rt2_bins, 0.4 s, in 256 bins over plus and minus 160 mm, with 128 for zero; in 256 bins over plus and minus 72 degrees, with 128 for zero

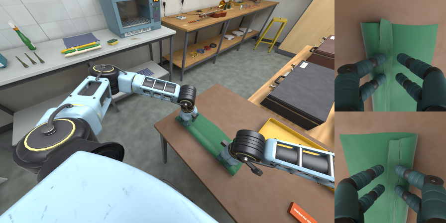R 388 -94 41, 23 -7 -97, -92 30 -24, 15, tips 19 -17 131, 19 14 130, -19 15 129, -19 -17 131. L 465 137 42, 23 -7 -97, 92 -30 24, 15, tips 19 18 131, 19 -14 130, -19 -15 130, -19 17 130. Base. Camera 115 42 556, 51 35 -79, 56 -83 0

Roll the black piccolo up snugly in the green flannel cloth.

0 128 129 129 119 102 129 205 128 128 128 128 130 129 128 130 129 128 129 128 128 128 130 119 102 129 207 128 128 128 128 126 128 128 126 129 128 128 128 128 128 128
